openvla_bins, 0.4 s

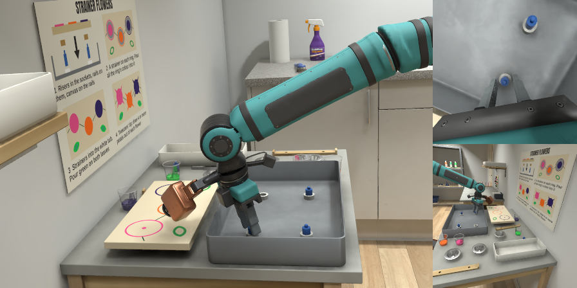R 77 182 1169, 31 87 38, 42 23 -88, 33. Camera 550, -8 -95 -29

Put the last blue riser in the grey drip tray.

107 84 159 135 167 145 76
